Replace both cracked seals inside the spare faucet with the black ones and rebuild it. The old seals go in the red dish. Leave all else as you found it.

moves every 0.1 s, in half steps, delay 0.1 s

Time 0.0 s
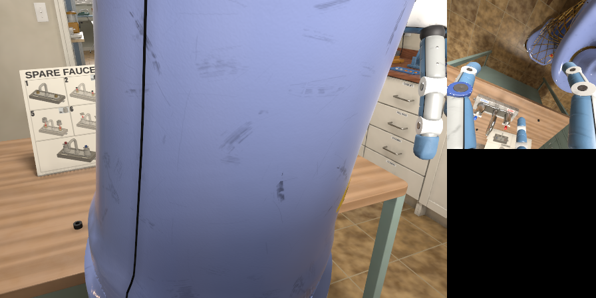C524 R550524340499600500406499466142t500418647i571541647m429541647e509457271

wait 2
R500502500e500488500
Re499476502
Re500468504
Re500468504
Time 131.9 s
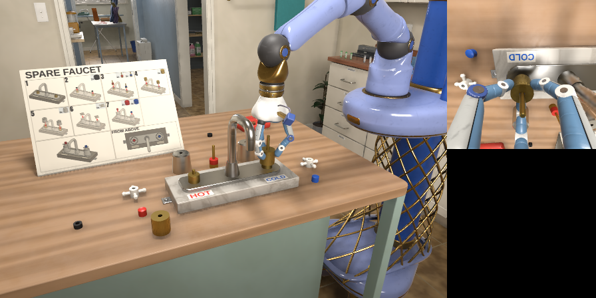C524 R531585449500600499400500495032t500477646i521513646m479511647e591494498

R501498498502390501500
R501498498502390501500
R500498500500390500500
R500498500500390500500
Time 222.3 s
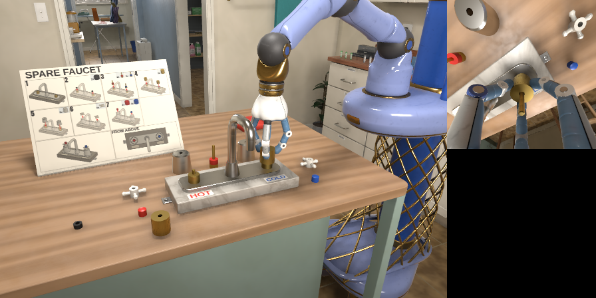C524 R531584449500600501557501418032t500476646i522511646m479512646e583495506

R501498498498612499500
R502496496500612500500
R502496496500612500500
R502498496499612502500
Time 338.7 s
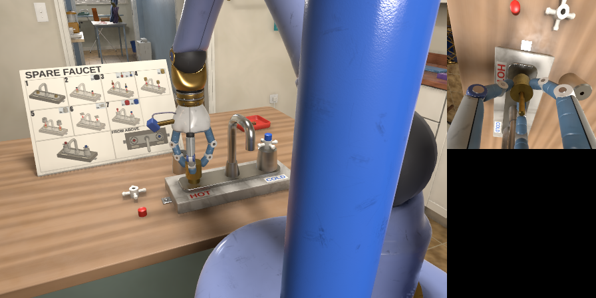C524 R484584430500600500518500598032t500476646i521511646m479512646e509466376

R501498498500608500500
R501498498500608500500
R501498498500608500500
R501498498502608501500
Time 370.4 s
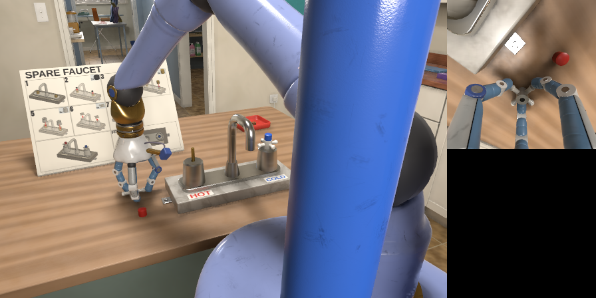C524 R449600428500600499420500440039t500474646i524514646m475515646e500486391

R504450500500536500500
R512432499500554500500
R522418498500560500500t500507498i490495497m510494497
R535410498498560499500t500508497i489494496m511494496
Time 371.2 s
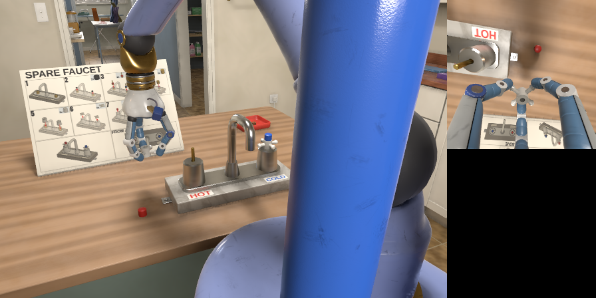C524 R462570428500600500400500510039t500475646i524514646m475515646e512465376

R582450496498560499500
R574468497499560497500
R562484499499560497500
R543500500500560500500
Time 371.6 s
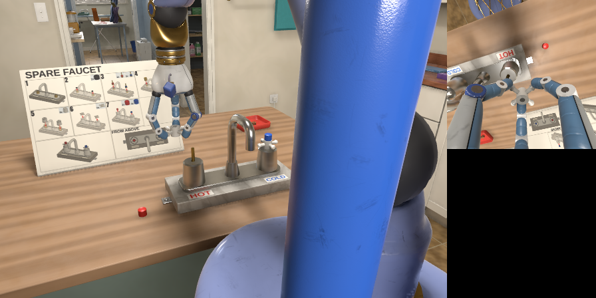C524 R478561427500600500415500552039t500475646i524514647m475515646e519458368

R522508501500560500500
R510508498498544499500
R503506499498522499500
hold
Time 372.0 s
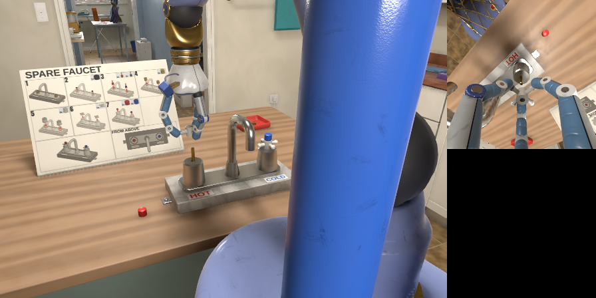C524 R483562427500600499439500579039t500475646i524514647m475515646e519457367

Rt500505498i492497497m508496497
hold
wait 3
R500514500
R500530500503500499500
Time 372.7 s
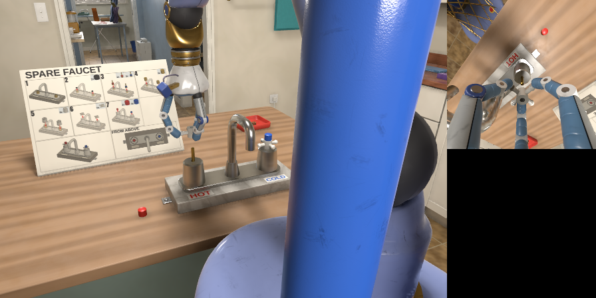C524 R483562427500600499440501580039t500474646i524514646m475515646e518458368

R500530500
R498520499t500506498i491496497m509495497
R500510500t500505498i492496497m509496497
hold
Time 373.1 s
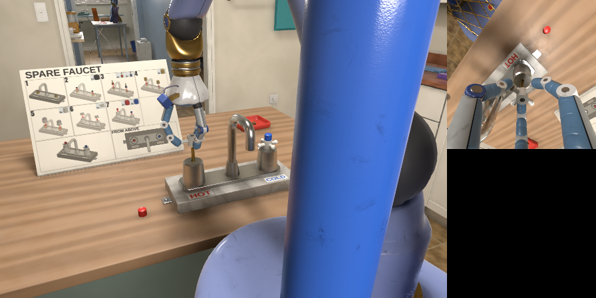C524 R483568427501600500440500580039t500474646i524514646m475515646e517459370

R500500500
hold
hold
R500502500
R500504500
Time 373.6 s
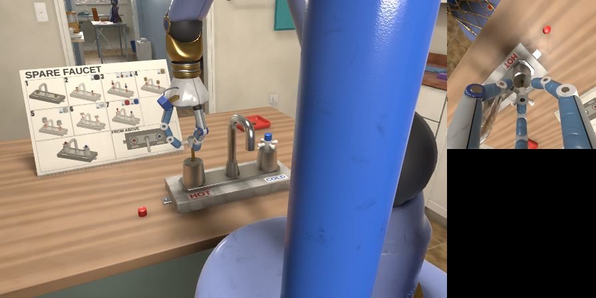C524 R483568427500600500440500580039t500474646i524514646m475515646e517459370

R500508500
R500510500
R501510498
R500510500
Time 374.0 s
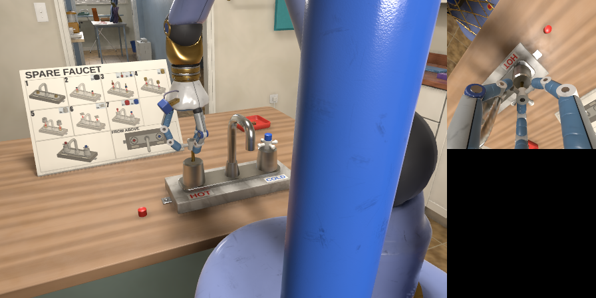C524 R483570427501600500440500580039t500474646i524514646m475515646e517460370

R500510500
R500510500
R500510500
R500512500
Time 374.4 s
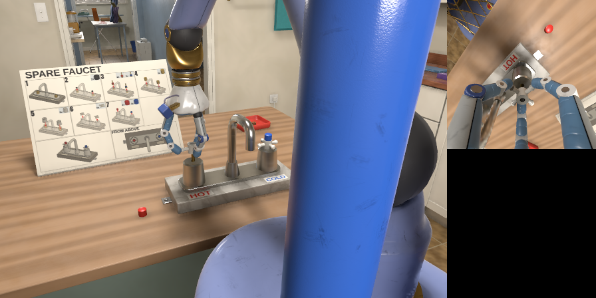C524 R483573427500600500440500580039t500474646i524514646m475515646e516461371

R500512500
R500510500
R500508500
R500510500
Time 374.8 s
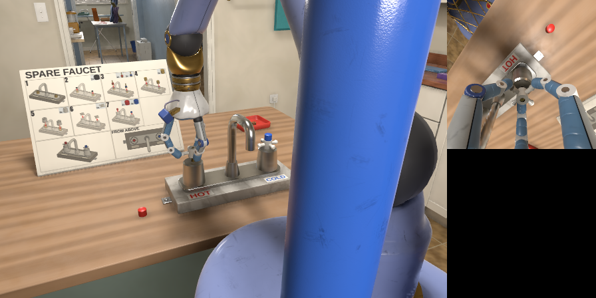C524 R483575427500600500440500580039t500474646i524514646m475515646e515461373

R500510500
R500510500
R500512500
R500510500
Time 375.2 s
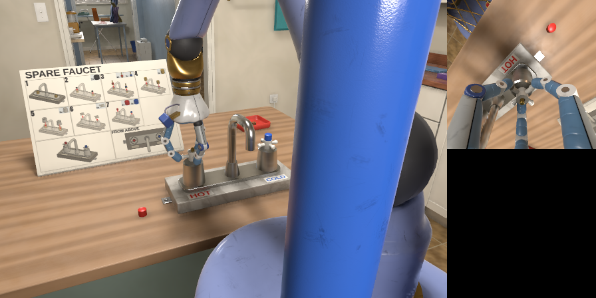C524 R483578427501600500440500580039t500474646i524514646m475515646e515462374

R500506500
R500500500t500506498i490496497m510495496
hold
R500500500
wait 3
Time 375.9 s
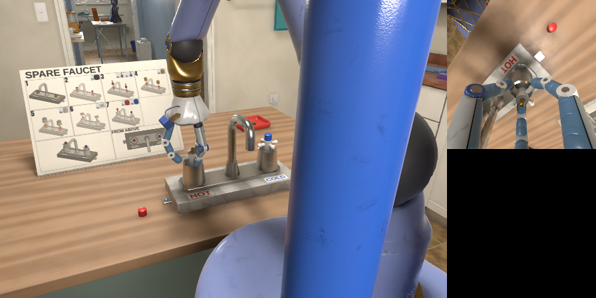C524 R483578427500600500440500580039t500474646i524514646m475515646e515462374

Rt500504499i493497498m507497498
R500500500500498500500t500501500i498499500m502499500
Rt500499500i501500500m499500500
R500498500500502500500t500499500i501501500m499501500
R500486500t500498500i502501500m498501500
R500470500t500497500i502501500m498501500
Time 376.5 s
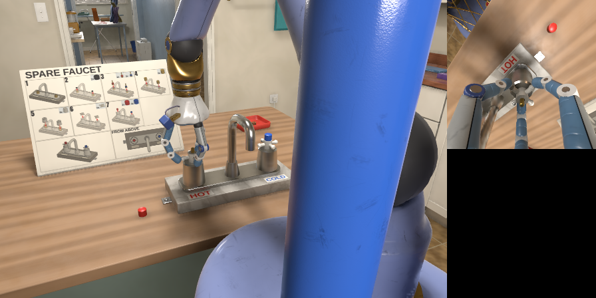C524 R483577427500600500440500580042t500473646i525515647m473516646e515462373

R501454498t500492500i506503500m494503500
R499446497500498500500i505503500m495503500
R487454491500488500500t500494500m498502500
R469472481500476500500
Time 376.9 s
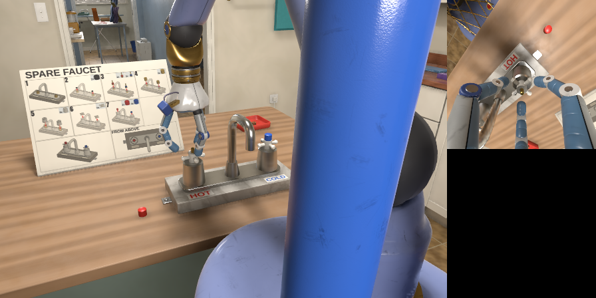C524 R483569427500600501440500580053t500466647i530517647m469518646e517459370

R451498469500470500500i501501500
R439518461500470500500m500499500
R435536456500470500500
R437548457500472500500
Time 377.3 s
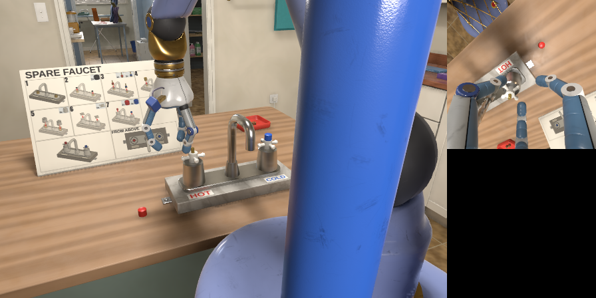C524 R471568420500600501424499564057t500464647i531518647m469518646e513460368

R443560463500470500500
R450566467500470500500
R461568475499470502500
R472566480499470502500
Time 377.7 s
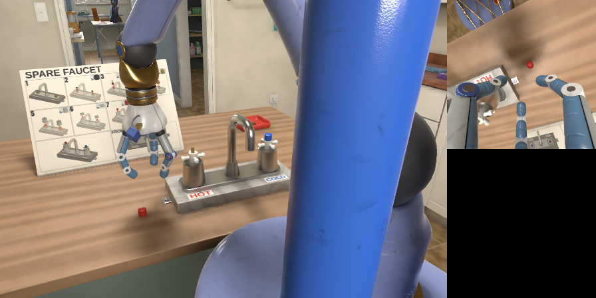C524 R460581412501600501411500546057t500464647i531518647m468518646e505466372

R483558489499470502500
R491546495500472500500
R496530498500472500500
R501518498500472500500
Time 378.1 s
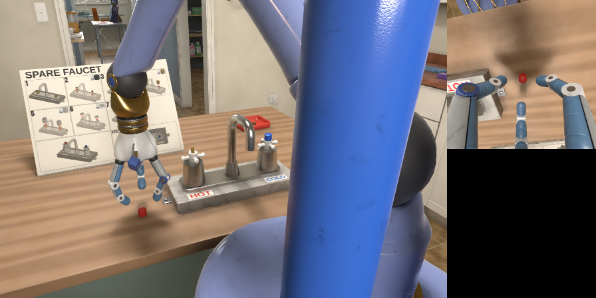C524 R456593410500600500403500526057t500464647i531518647m468518646e501472376

R502508501502482501500
hold
hold
hold
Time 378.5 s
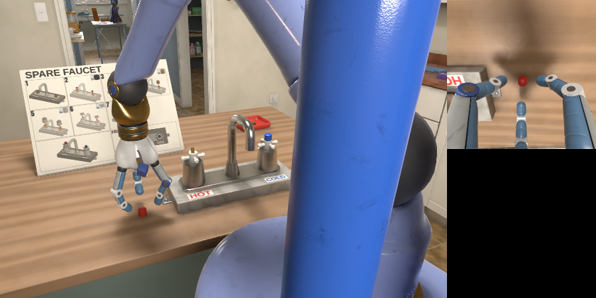C524 R457595410500600501401500515057t500464647i531518647m468518646e501472377

hold
R499514497497500501500t500505500i495497500m505498500
R499528497t500511500i490494500m510495500
R499530497t500512500i489494500m510495500
R498524499500500500500t500501500i498499499m502499500
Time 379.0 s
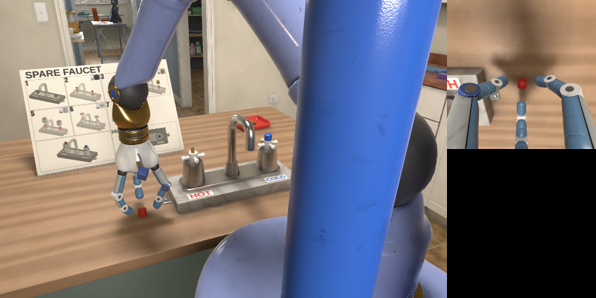C524 R456598409500600499401500515044t500470647i526515647m474515647e500474379

Rt500505499i493496498m506496498
R500504500t500504500i497498500m503498500
Rt500504499i496498499m503498499
Rt500505498i494496498m506497498
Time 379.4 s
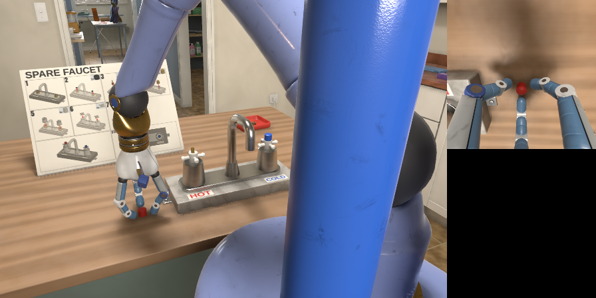C524 R456601409500600499401500515031t500477646i520512646m479512646e499476380

Rt500499500i500499500m499500500
R500502500t500503499i497498499m503498499
R500504500t500499502i503502502m498501502
R500506500t500500501i499500500m501500500
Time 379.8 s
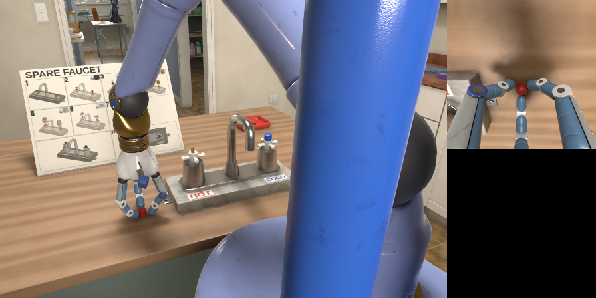C524 R456601409500600499401500515026t500478645i517510645m481510645e499476380

R500506500t500503499i495497498m505497498
R500506500t500500501i501501501m500500501
R500506500t500499500
R500500500t500497501
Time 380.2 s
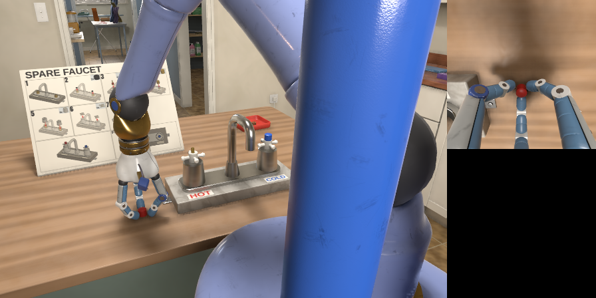C524 R456602409500600499401500515023t500480646i516509645m483510645e498476380

Rt500497501m498501501
Ri503502501
Rm498502501
Rm498502501
Rt500498501i503501501m498502501
Rt500499501i501500501m499500501
Rt500504500i496498500m504498500
Rt500505500
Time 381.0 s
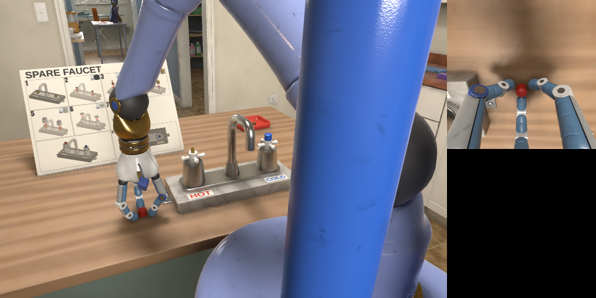C524 R456602409500600499401500515028t500478647i519511647m481511647e498476380

Rt500505500i495497500m505497500
Rt500505500i495497500m505497500
Rt500505500i496497500m504497500
Rt500505500i495497500m505497500
